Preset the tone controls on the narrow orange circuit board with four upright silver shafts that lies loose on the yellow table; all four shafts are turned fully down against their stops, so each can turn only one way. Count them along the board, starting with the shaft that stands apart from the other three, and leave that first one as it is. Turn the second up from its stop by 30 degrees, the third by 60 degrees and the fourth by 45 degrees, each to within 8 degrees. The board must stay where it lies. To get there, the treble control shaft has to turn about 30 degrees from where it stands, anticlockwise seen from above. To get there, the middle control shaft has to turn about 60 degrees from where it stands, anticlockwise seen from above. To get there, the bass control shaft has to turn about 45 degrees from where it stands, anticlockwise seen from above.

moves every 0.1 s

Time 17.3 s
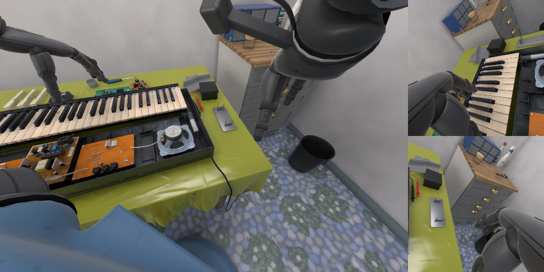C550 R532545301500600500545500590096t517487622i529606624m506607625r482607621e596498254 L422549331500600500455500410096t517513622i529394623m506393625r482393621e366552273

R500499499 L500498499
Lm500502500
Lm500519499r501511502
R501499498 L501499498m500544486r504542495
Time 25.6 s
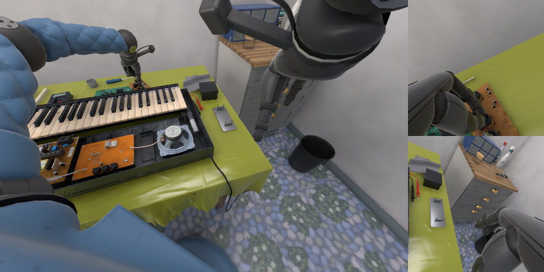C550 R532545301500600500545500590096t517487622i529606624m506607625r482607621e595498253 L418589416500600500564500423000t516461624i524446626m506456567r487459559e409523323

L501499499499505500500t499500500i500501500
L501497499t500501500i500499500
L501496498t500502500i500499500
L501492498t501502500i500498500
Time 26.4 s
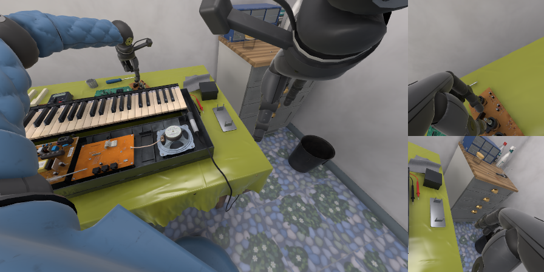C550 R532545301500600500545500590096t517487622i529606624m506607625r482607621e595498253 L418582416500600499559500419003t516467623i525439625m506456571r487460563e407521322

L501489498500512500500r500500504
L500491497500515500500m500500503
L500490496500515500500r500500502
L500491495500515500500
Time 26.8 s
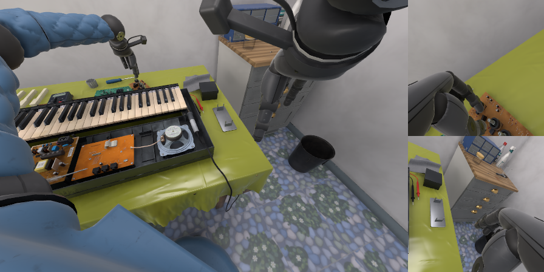C550 R532545301500600500545500590096t517487622i529606624m506607625r482607621e595498253 L418579416500600499539499408003t516468623i525440625m506456575r487460566e402521319

L501491494501515500500
L501493492500515500500
L500494491500514500500
L500496492500512499500
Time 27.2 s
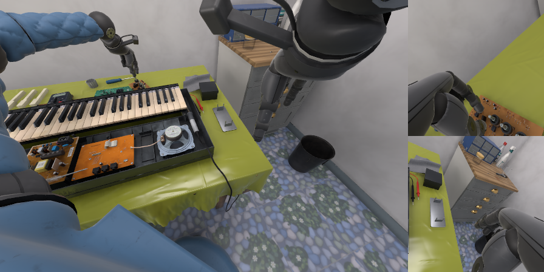C550 R532545301500600500545500590096t517487622i529606624m506607625r482607621e595498253 L418576413500600500518500402003t516468623i525440625m506456575r487460567e396522315

L501496494500509499500
L501497496500504500500
hold
hold
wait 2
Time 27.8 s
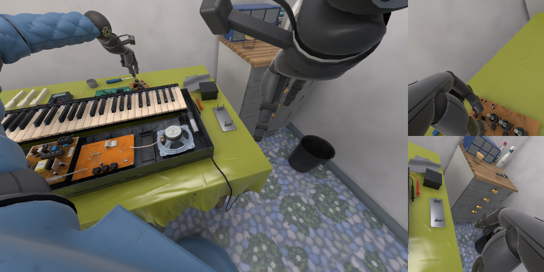C550 R532545301500600500545500590096t517487622i529606624m506607625r482607621e595498253 L418576412500600500513500401003t516468623i525440625m506456575r487460567e394522314

L499503505500496500500
L498509511500493500500
L499512510500492500500
L499514505500492500500
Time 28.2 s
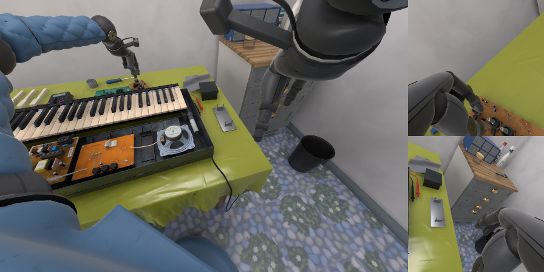C550 R532545301500600500545500590096t517487622i529606624m506607625r482607621e595498253 L418580416500600499521499402003t516468623i525440625m506456575r487460567e399523317

L500515501501495500500
L501515499
L501512498
L500508499
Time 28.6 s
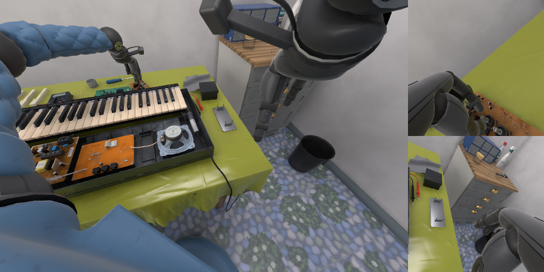C550 R532545301500600500545500590096t517487622i529606624m506607625r482607621e595498253 L418587417500600500525500403003t516468623i525440625m506456575r487460567e400525319

L500503498
L501499498
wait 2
Lt501498500i500502500
Lt501496500i500504500
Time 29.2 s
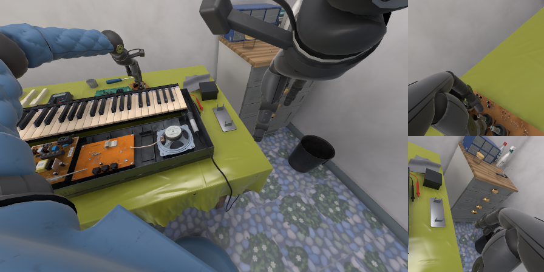C550 R532545301500600500545500590096t517487622i529606624m506607625r482607621e595498253 L418589417500600500525500403003t516467623i525440625m506456575r487460567e400525319

hold
Lt500496500i500505500
Lt500497500i500505500
Lt500497500i500505500
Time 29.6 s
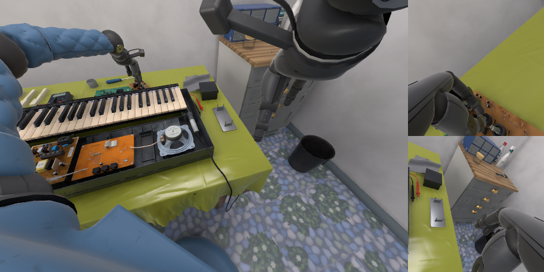C550 R532545301500600500545500590096t517487622i529606624m506607625r482607621e595498253 L418589417500600500525500403000t517464623i524444625m506456575r487460567e400525319

Lt500499500i500502499
Lt501496498i500505497m500500498r500500498
Lm500500497r500500497
Lt501494498i500506498
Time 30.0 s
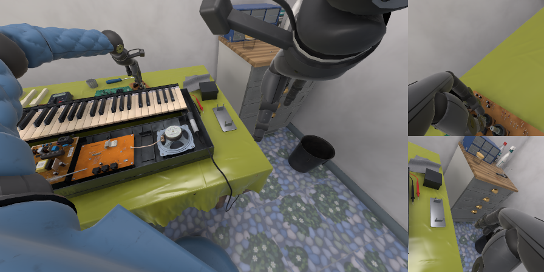C550 R532545301500600500545500590096t517487622i529606624m506607625r482607621e595498253 L418589417500600500525500403000t517463623i524446624m506456574r487460566e400525319

Lm500500497r500500497
Lm500500497r500500497
Lm500500497
hold
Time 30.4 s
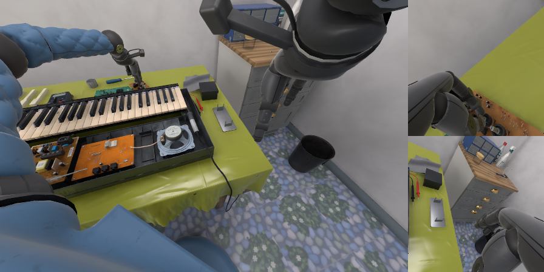C550 R532545301500600500545500590096t517487622i529606624m506607625r482607621e595498253 L418589417500600500525500403000t517463623i524446625m506456570r487460562e400525319

L500498498500499500500m500500497r500499498
L500498498500497500500
L500498498500494500500
L501499498500490500500
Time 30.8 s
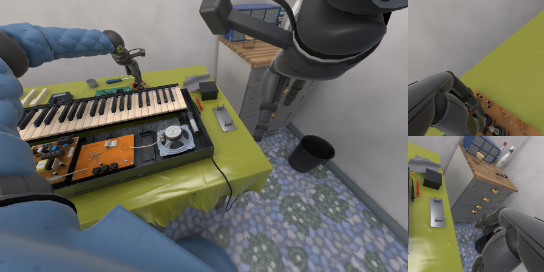C550 R532545301500600500545500590096t517487622i529606624m506607625r482607621e595498253 L418589417501600500530500405000t517463623i524446625m506456567r487459560e401525319

L501499498500487501500
L500499498500485501500
L500499498500483500500
L500499498500482500500
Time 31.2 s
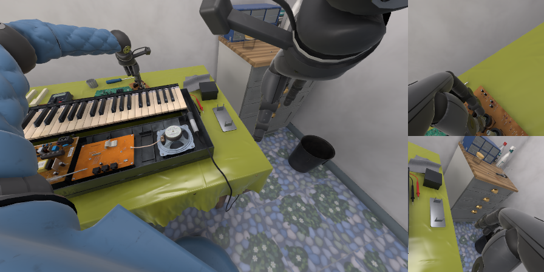C550 R532545301500600500545500590096t517487622i529606624m506607625r482607621e595498253 L418589417500600500548500412000t516463623i524446625m506456567r487459560e405523321

L501499497500484500500
L501499498500490500500
hold
L500498498
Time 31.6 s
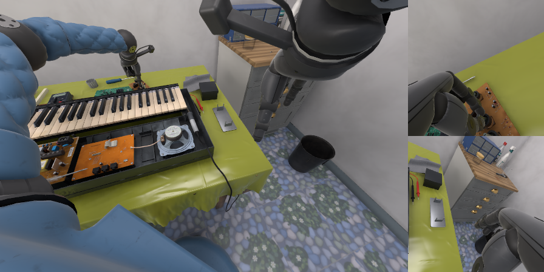C550 R532545301500600500545500590096t517487622i529606624m506607625r482607621e595498253 L418589417501600500564499423000t516463623i524447625m506456567r487459560e409523323

hold
hold
L501499498500495500500
L502499498500490500500e512505506
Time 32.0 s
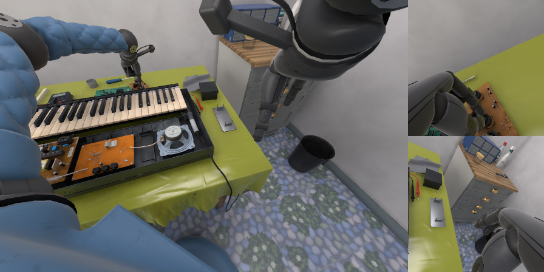C550 R532545301500600500545500590096t517487622i529606624m506607625r482607621e595498253 L418589417501600500566499425000t516463623i524446625m506456567r487459560e410523324

L502498498500493501500
hold
hold
L500499498501502500500t502496499i499504499
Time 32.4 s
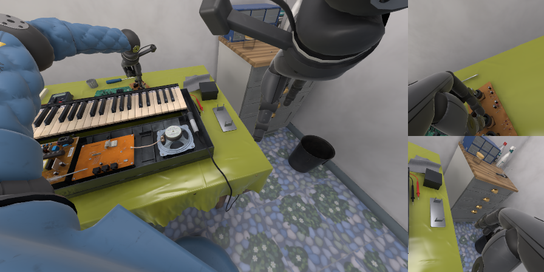C550 R532545301500600500545500590096t517487622i529606624m506607625r482607621e595498253 L418589416500600500571500429000t516463623i524446625m506456567r487459560e412523325

L501498498501504500500t501499500i500501500
L500497498500503500500t500501500i500499500
L500496498500502500500i500499500
L500492498t500502500i500498500
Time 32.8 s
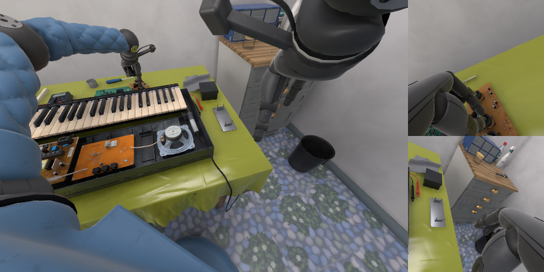C550 R532545301500600500545500590096t517487622i529606624m506607625r482607621e595498253 L418588416500600500568500426000t515464623i524445625m506456567r487459560e410523324

L500489499500502500500t500503500i500498500
L500486499500512500500i500498500
L501484499500523500500i500496500m500500503r500500502
L502487496500527500500t501501500m500500505r500501504
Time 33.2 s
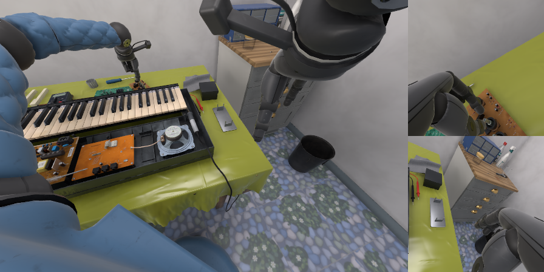C550 R532545301500600500545500590096t517487622i529606624m506607625r482607621e595498253 L418584417500600500553500415001t515467623i524443625m506456567r487459560e405522321

L505492493500528499500m500500506r500501505
L508496490500528499500m500500505r500501505
L509498488500528500500r500500503
L508499489500529500500m500500502r500500502
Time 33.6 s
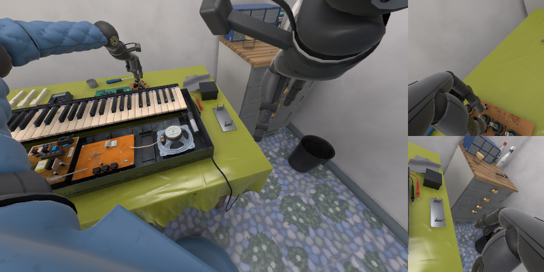C550 R532545301500600500545500590096t517487622i529606624m506607625r482607621e596498253 L421582413500600500513500401002t516467623i525440625m506456574r487460566e396524315

L506503492500527500500
L503508495500516500500
L501512497
L501511498
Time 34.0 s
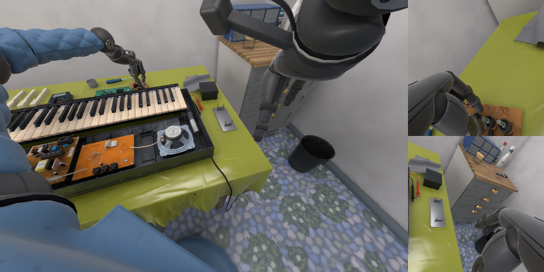C550 R532545301500600500545500590096t517487622i529606624m506607625r482607621e596498253 L423587411500600500487500401002t516467623i525440625m506456575r487460567e393527314

L501508498
L501503498
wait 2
Lt501499501i500503500
Lt500496501i499505500
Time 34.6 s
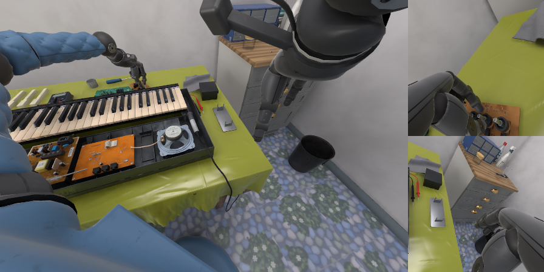C550 R532545301500600500545500590096t517487622i529606624m506607625r482607621e596498253 L423589411500600500487500401002t517467623i525440625m506456575r487460567e394527314

Lt500496500i499505500
Lt500494500i499506500
Lt500494500i499506500
Lt501497499i500503498
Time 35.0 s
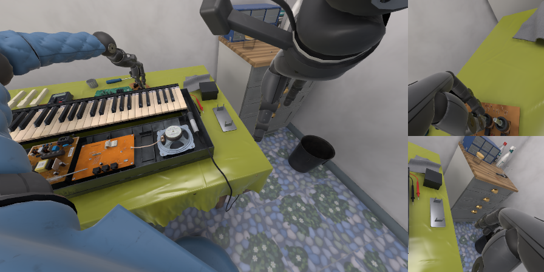C550 R532545301500600500545500590096t517487622i529606624m506607625r482607621e595498253 L423589411500600500487500401000t516463624i524445626m506456575r487460567e393527314

Lt501495498i499506497m500500498r500500498
Lm500500497r500500497
Lt501492498i499508498
Lm500500497r500500497
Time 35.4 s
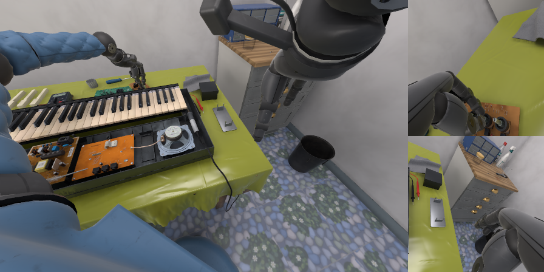C550 R532545301500600500545500590096t517487622i529606624m506607625r482607621e596498253 L423589411500600500487500401000t516463624i524446625m506456572r487460564e394527314

hold
L500499498501498500500m500500497r500500497
L500499498501494500500
L500499498500490500500t502492498m500500497r500499498
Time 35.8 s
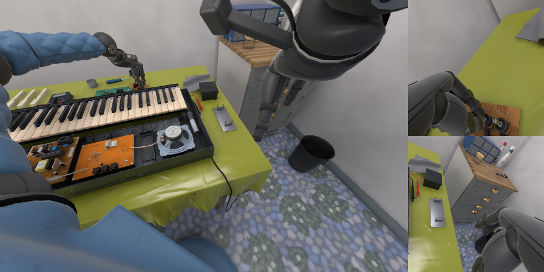C550 R532545301500600500545500590096t517487622i529606624m506607625r482607621e595498253 L423589411500600501492501400000t516462624i524447626m506456569r487460561e393527314

L500499498500487500500
L500499498500485500500
L500499498500484500500
L500499498500483500500e509497507
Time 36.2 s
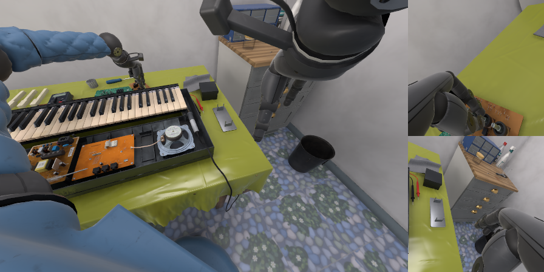C550 R532545301500600500545500590096t517487622i529606624m506607625r482607621e595498254 L423589411501600500511500401000t515462624i524447626m506456567r487459560e395525315

L500499498500483501500
L501499498500483501500
L500499498500482500500
L500499498500482500500
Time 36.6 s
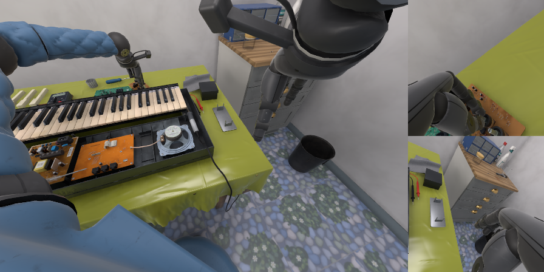C550 R532544301500600500545500590096t517487622i529606624m506607625r482607621e595498253 L422589411500600501540500408000t515462624i524447626m506456567r487459560e399523317

L501499498500483500500t504493498
L501499498500483500500
L501499498500483500500
L501499498500483500500
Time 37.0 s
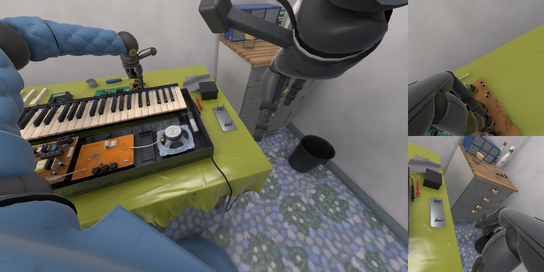C550 R532544301500600500545500590096t517487622i529606624m506607625r482607621e595498253 L423589411500600501563500422000t515462624i524447626m506456567r487459560e405521321

L501499498500483500500
L501499498500483501500
L501499498500483500500
L501499498500483500500
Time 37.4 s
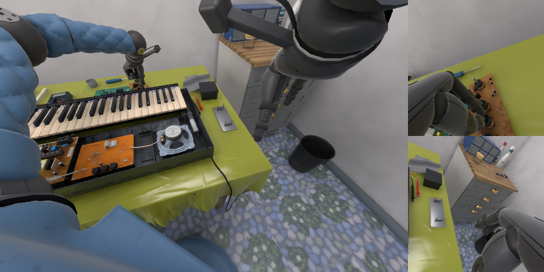C550 R532544301500600500545500590096t517487622i529606624m506607625r482607621e595498253 L423589411500600501581500441000t515462624i524447626m506456567r487459560e412521324

L501499498500483500500
L501499498499483500500
L501499498499484500500
L501499498500490500500
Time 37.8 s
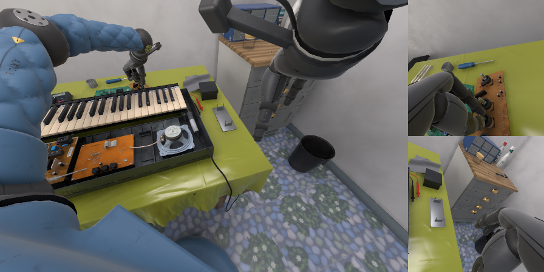C550 R532544301500600500545500590096t517487622i529606624m506607625r482607621e595498253 L423589410500600500593500464000t515462624i524447626m506456567r487459560e420522328

L501499498
hold
hold
L501499498500493500500
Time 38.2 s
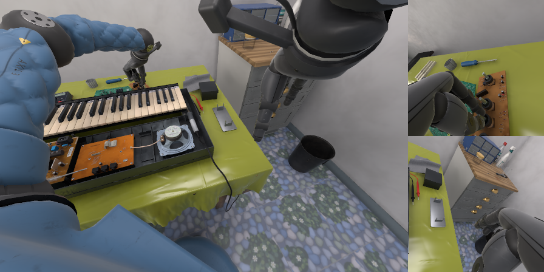C550 R532544301500600500545500590096t517487622i529606624m506607625r482607621e595498253 L423589410500600500594500467000t515462624i524447626m506456567r487459560e421522328

L502499498500487500500
L503499498500491500500
hold
hold
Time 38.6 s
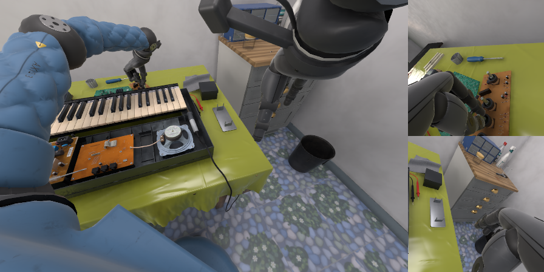C550 R532544301500600500545500590096t517487622i529606624m506607625r482607621e595498253 L423589410500600501598500480000t515462624i524447626m506456567r487459560e426524329

hold
L500499498499503500500t502496499i499504498
L500498498499504500500t499500500i500501500
L500497498500503500500t500501500i500499500
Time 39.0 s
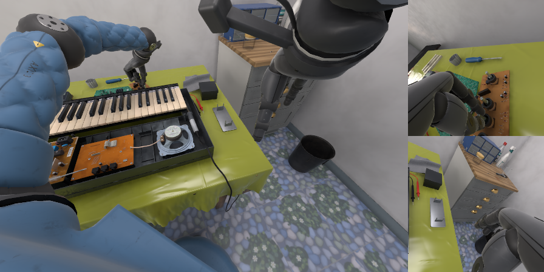C550 R532544301500600500545500590096t517487622i529606624m506607625r482607621e595498253 L423589410500600500597500476000t515462624i524445626m506456567r487459560e425524329

L500495498t500502500i500499500
L500492498t501503500i501497500
L500489498500503500500t501502500i501496500
L500486499500514500500t502505499i501490499m500500503r500500503
